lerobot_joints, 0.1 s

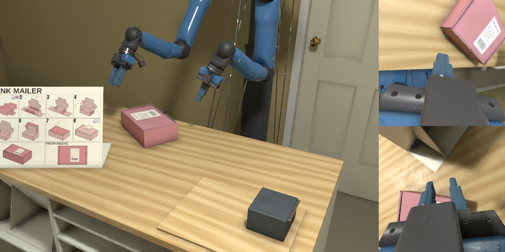R joints -16 26 92 7 -79 6, 681 -14 223, 58 29 -76, 26 -95 -16, 29. L joints 13 -11 136 18 -103 25, 415 226 178, 41 -21 -89, 43 -81 39, 0. Torso joints 722. Base. Camera 1207 1395 737, -48 -76 -44, -84 54 0
{"right_j1.pos": -16.4, "right_j2.pos": 26.3, "right_j3.pos": 91.8, "right_j4.pos": 6.5, "right_j5.pos": -78.5, "right_j6.pos": 5.6, "right_grip.pos": 31, "left_j1.pos": 13.3, "left_j2.pos": -10.7, "left_j3.pos": 136.2, "left_j4.pos": 17.9, "left_j5.pos": -103.1, "left_j6.pos": 25.2, "left_grip.pos": 0, "t1.pos": 722.1, "forward.pos": 0.0, "left.pos": 0.0, "turn_left.pos": 0.0}

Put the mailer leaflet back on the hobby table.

{"right_j1.pos": -16.0, "right_j2.pos": 27.1, "right_j3.pos": 93.7, "right_j4.pos": -3.2, "right_j5.pos": -77.9, "right_j6.pos": 26.7, "right_grip.pos": 53, "left_j1.pos": 20.6, "left_j2.pos": -8.1, "left_j3.pos": 135.3, "left_j4.pos": 12.0, "left_j5.pos": -111.2, "left_j6.pos": 4.1, "left_grip.pos": 0, "t1.pos": 722.0, "forward.pos": -0.1, "left.pos": 0.0, "turn_left.pos": 0.0}
